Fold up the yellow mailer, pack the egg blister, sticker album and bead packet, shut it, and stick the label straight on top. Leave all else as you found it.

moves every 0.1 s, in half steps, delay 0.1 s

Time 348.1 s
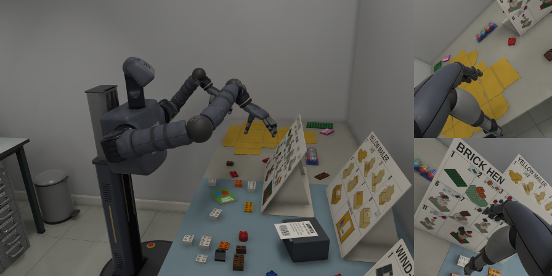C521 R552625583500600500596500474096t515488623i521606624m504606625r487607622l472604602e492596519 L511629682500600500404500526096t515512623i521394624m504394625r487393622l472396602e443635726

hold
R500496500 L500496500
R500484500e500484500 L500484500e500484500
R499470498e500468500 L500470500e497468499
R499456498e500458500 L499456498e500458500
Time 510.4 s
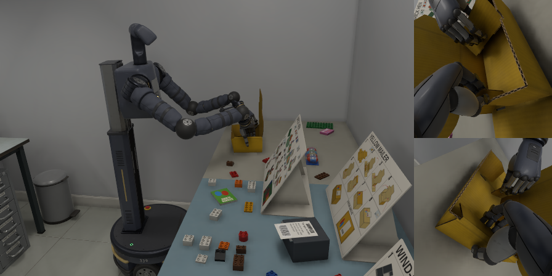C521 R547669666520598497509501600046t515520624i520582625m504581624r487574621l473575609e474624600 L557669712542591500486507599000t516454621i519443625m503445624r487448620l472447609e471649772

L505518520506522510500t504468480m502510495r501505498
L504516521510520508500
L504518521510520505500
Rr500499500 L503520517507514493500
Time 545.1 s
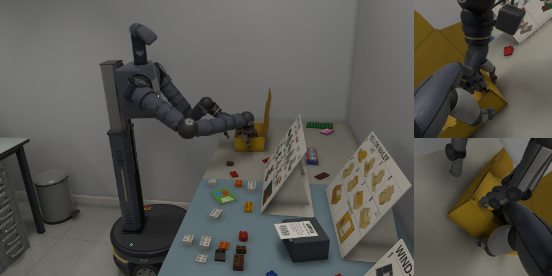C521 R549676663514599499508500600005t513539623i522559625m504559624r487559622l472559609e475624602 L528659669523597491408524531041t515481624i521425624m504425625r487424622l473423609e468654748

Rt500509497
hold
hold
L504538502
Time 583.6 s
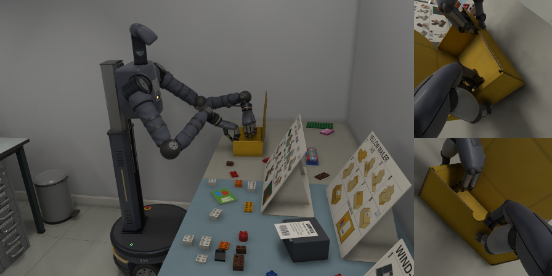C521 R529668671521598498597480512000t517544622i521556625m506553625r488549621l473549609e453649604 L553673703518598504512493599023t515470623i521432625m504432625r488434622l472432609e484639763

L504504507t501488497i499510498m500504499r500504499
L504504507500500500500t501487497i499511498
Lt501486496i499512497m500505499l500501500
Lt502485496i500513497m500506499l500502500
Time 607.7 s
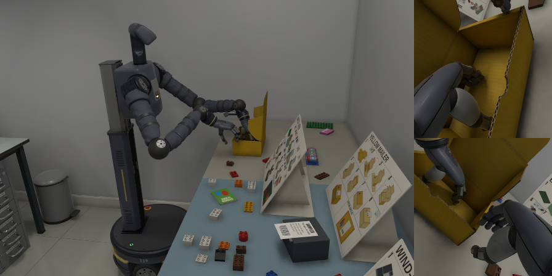C521 R525660651526597501597474500041t514519624i521575625m504575625r487576622l473578609e444641587 L551678682502600500452500587080t513500625i521405625m503406625r487404622l473403606e484640757

hold
Ri501501502
R505536497
Ri500501502
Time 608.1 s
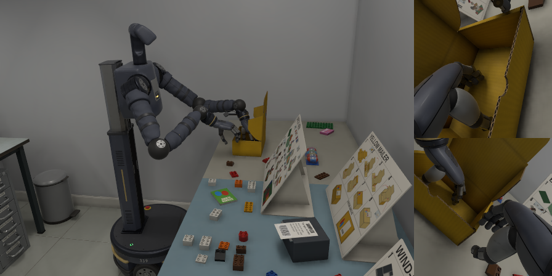C521 R525660651526597501597474500041t514519624i521575625m504575625r487576622l473578609e444641587 L551678682502600500452500587080t513500625i521405625m503406625r487404622l473403606e484640757

hold
hold
R505510497 L501530506
R506482491t501498500i500503501m500502500r500502500l500501500 L501522506
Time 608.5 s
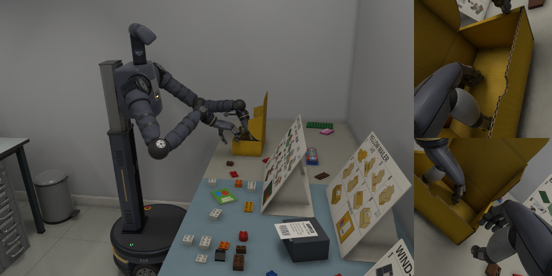C521 R525660651526597501597474500041t514519624i521575626m504575625r487576622l473578609e444641587 L551678682502600500451500587080t513500625i521405625m503406625r487404622l473403606e484640757

R507460470498506508500e517472482 L500520507
R497448443500512504500t500497500i500502499m500503500r500503500l500503500 L498520508
R489456417499516503500t500497500i500502499m500503500r500503500 L498520523
R487470402498520501500t500497500l499503500 L499520536
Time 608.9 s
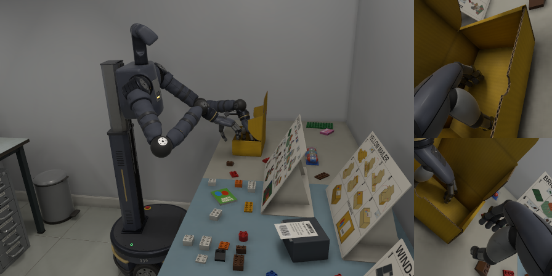C521 R525652645521598499598479496045t515517624i521578626m504577625r487578622l473579609e446637583 L551678682501600500452500588080t515500625i521405625m504406625r487404622l473403606e484640757

R487478395500522500500t500496500i500503500m500503500r500504500l500503500 L501522547501498502500t500503499
R488478397500520500500t500496500i500503500m500503500l500503500 L501522551
R488476397498520501500t500495500i500505500m500504500r500504500l500504500 L502522553
R490476396498522501500i500503500e446432451 L501522551498498501500
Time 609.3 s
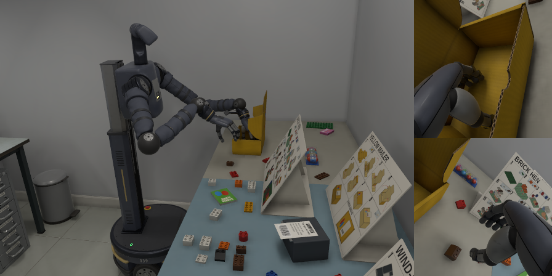C521 R521646622521598496596479481053t515513624i521581626m504581625r487582622l473584609e434627572 L551678689501600500451500587077t517496625i521405625m504403625r487404622l473403606e483641762

R489478394501522502500t500496500i500504500m500505500r500504500 L502520548
R489478394501522502500t500497500i500503500r500504500l500503500 L503522550501498502500
R488478397500520500500t500495500i500505500m500505500r500505500l500505500 L501522551
R489478399498520501500 L500516549500498500500
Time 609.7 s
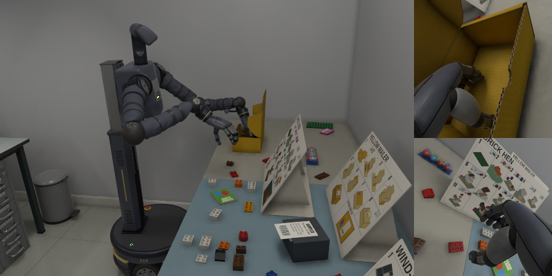C521 R518641599519598494592480466062t515508625i521585626m504586625r487586622l472587609e422611562 L552678697500600500450500587076t518495625i521405625m504403625r487404622l473403606e481641768

R490478408498520501500t500496500i500504500m500504500r500504500l500503499 L500488535
R492482423500516500500t500497500 L502452518t497501500i500502500m500504500r500503500l500502501
R495488454500510500500 L501414502t499492500i500505500m500505500
R496496482 L497402499500498500500t500483500i500509501m500506500r500504500l500504502
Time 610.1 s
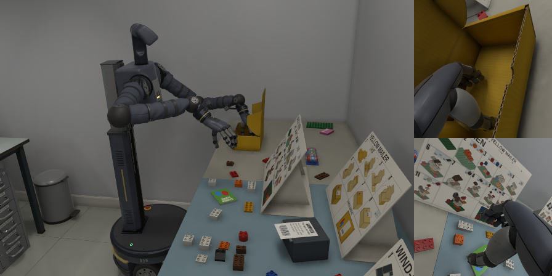C521 R516637580518598491587480454071t515504625i521590626m504590625r487591622l473590609e413590558 L552674704500600500450500586080t515500624i521405625m504405625r487404622l473403606e480640773

L491402501499492498500t500497500i500502500m500501500
L486412504498486497500t500505500m500501500r500502500
L475438506494476494500
L468464506492468491500
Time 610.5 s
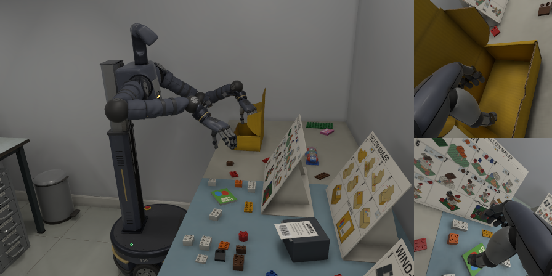C521 R515636577518598491586480452073t515503625i521590626m504591625r487591622l473591609e412587558 L550653704502600499445502583068t515492625i521410626m504409625r487408622l473407608e484635775

L462480507492466491500
R500500500 L462484507492466491500
L463484504491464489500
L464484503491464489500
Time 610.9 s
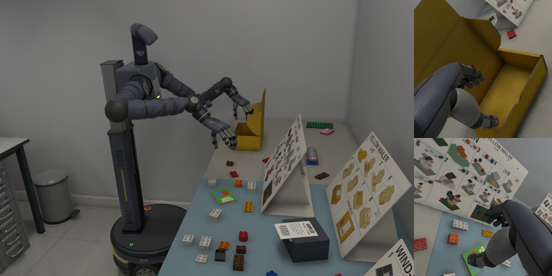C521 R515636577518598490586480452073t515503625i521590626m504591625r487591622l473591609e412587558 L543647705510599494427511567072t515496625i521409625m504409625r487409622l473407608e478640780

L464484506492466491500
L464484506492466491500
L464484503495468491500
L471486502495472491500
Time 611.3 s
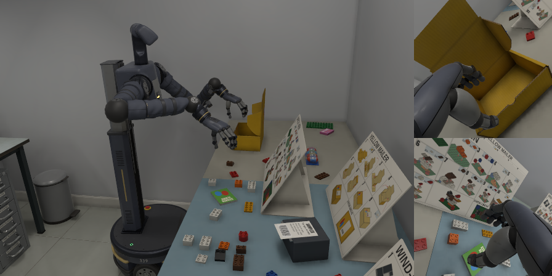C521 R515636577518598490586480452073t515503625i521590626m504591625r487591622l473591609e412587558 L536643706520598491413522544072t515496625i521409625m504409625r487409622l473407608e472645780

L484492501497484495500
L494500501499494498500
hold
L500502500
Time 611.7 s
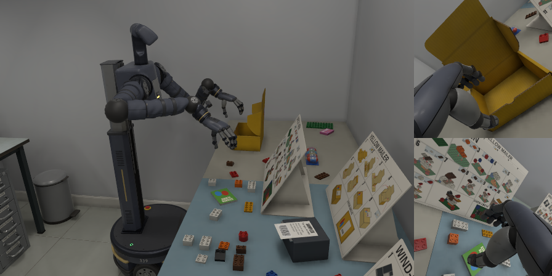C521 R515636577518598490586480452073t515503625i521590626m504591625r487591622l473591609e412587558 L532641706525596491409527531072t515496625i521409625m504409625r487409622l473407608e470648778

hold
hold
R498500501 L497498499
R496498500 L496496500
R496496500 L496498500
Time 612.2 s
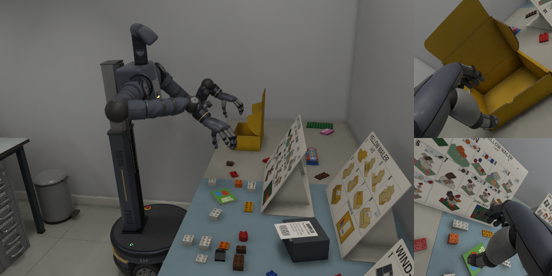C521 R515636577518598490586480452073t515503625i521590626m504591625r487591622l473591609e412587558 L532641706525597492409526531072t515496625i521409625m504409625r487409622l473407608e470648778

hold
hold
L500500500
hold
Le492512484
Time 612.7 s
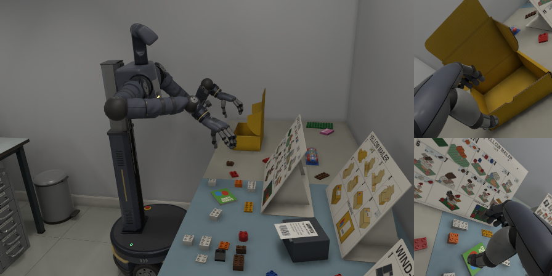C521 R514636577518598491586480452073t515503625i521590626m504591625r487591622l473591609e412585558 L531641706525597492409526532072t515496625i521409625m504409625r487409622l473407608e470648778

Le479530459
L499500498e470540441
Le466538434
Le466534429
